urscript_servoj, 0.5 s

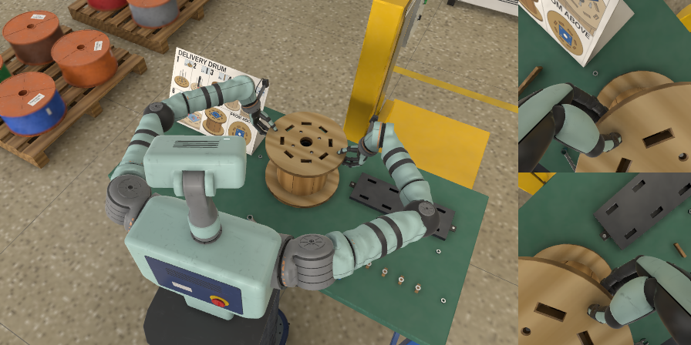R joints 65 64 -61 85 -102 86 -77, 532 -223 205, 11 86 -50, -6 -50 -87, 13, tips 13 27 104, 18 52 105, 4 53 105. L joints 81 35 -73 64 130 -85 147, 562 28 204, -11 -86 -50, -7 -49 87, 13, tips 13 -26 104, 18 -52 105, 3 -52 105. Torso joints 346. Base. Camera -332 -259 1289, 54 21 -82, 34 -94 -1
servoj([1.1260, 1.1184, -1.0609, 1.4841, -1.7765, 1.4954, -1.3516]) # right
rq_move(213) # right
set_thumb([0.013, 0.027, 0.104]) # right
set_index([0.018, 0.052, 0.105]) # right
set_middle([0.004, 0.053, 0.105]) # right
servoj([1.4091, 0.6180, -1.2671, 1.1185, 2.2728, -1.4842, 2.5720]) # left
rq_move(213) # left
set_thumb([0.013, -0.026, 0.104]) # left
set_index([0.018, -0.052, 0.105]) # left
set_middle([0.003, -0.052, 0.105]) # left
set_torso([0.346])
set_base([0.000, 0.000, 0.0000])

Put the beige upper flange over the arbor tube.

servoj([1.1082, 1.1090, -1.0662, 1.4776, -1.7823, 1.4742, -1.3515]) # right
rq_move(255) # right
set_thumb([0.014, 0.037, 0.101]) # right
set_index([0.018, 0.044, 0.102]) # right
set_middle([0.004, 0.048, 0.103]) # right
servoj([1.3917, 0.6091, -1.2706, 1.1100, 2.2536, -1.4667, 2.5571]) # left
rq_move(254) # left
set_thumb([0.014, -0.037, 0.100]) # left
set_index([0.017, -0.043, 0.102]) # left
set_middle([0.003, -0.047, 0.103]) # left
set_base([0.000, 0.000, -0.0001])
